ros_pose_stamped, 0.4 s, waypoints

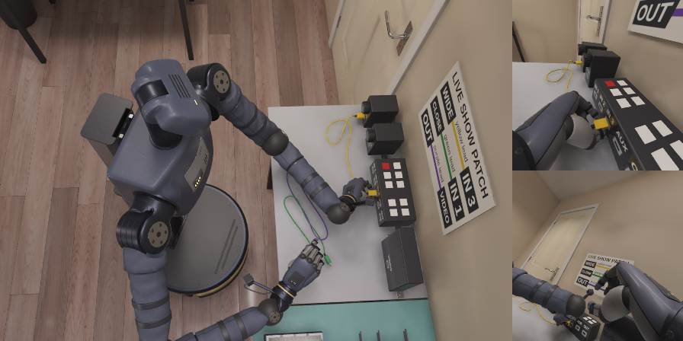R 486 -75 1033, 21 87 -44, 29 37 88, 13, tips 15 27 124, 15 67 125, 6 43 74, -10 40 66, -21 39 59. L 652 223 838, 67 25 -69, 34 -94 -1, 5, tips 13 -33 124, 15 -61 126, 7 -46 63, -10 -43 56, -22 -42 51. Base. Camera 388 -413 2322, -9 37 -93, 95 31 3
right_pose: {position: {x: 0.4855, y: -0.0745, z: 1.0333}, orientation: {x: 0.183, y: 0.828, z: 0.530, w: 0.009}}
right_gripper: {position: 0.0127}
right_thumb: {thumb_x: 0.0151, thumb_y: 0.0273, thumb_z: 0.1240}
right_index: {index_x: 0.0153, index_y: 0.0668, index_z: 0.1252}
right_middle: {middle_x: 0.0064, middle_y: 0.0432, middle_z: 0.0741}
right_ring: {ring_x: -0.0101, ring_y: 0.0404, ring_z: 0.0664}
right_little: {little_x: -0.0213, little_y: 0.0395, little_z: 0.0589}
left_pose: {position: {x: 0.6516, y: 0.2228, z: 0.8381}, orientation: {x: -0.907, y: -0.158, z: -0.385, w: 0.073}}
left_gripper: {position: 0.0052}
left_thumb: {thumb_x: 0.0134, thumb_y: -0.0333, thumb_z: 0.1238}
left_index: {index_x: 0.0154, index_y: -0.0615, index_z: 0.1258}
left_middle: {middle_x: 0.0066, middle_y: -0.0455, middle_z: 0.0627}
left_ring: {ring_x: -0.0105, ring_y: -0.0426, ring_z: 0.0564}
left_little: {little_x: -0.0218, little_y: -0.0417, little_z: 0.0511}
base: {forward: 0.0000, left: 0.0000, turn_left: 0.000}

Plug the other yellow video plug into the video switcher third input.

right_pose: {position: {x: 0.4845, y: -0.0748, z: 1.0338}, orientation: {x: 0.183, y: 0.828, z: 0.530, w: 0.009}}
right_gripper: {position: 0.0131}
right_thumb: {thumb_x: 0.0152, thumb_y: 0.0277, thumb_z: 0.1240}
right_index: {index_x: 0.0148, index_y: 0.0658, index_z: 0.1251}
right_middle: {middle_x: 0.0063, middle_y: 0.0434, middle_z: 0.0735}
right_ring: {ring_x: -0.0101, ring_y: 0.0405, ring_z: 0.0659}
right_little: {little_x: -0.0218, little_y: 0.0395, little_z: 0.0583}
left_pose: {position: {x: 0.6483, y: 0.2234, z: 0.8389}, orientation: {x: -0.907, y: -0.155, z: -0.384, w: 0.076}}
left_gripper: {position: 0.0000}
left_thumb: {thumb_x: 0.0192, thumb_y: -0.0657, thumb_z: 0.1086}
left_index: {index_x: 0.0226, index_y: -0.0259, index_z: 0.1076}
left_middle: {middle_x: 0.0065, middle_y: -0.0448, middle_z: 0.0635}
left_ring: {ring_x: -0.0107, ring_y: -0.0427, ring_z: 0.0560}
left_little: {little_x: -0.0212, little_y: -0.0409, little_z: 0.0517}
base: {forward: -0.0002, left: 0.0000, turn_left: 0.000}
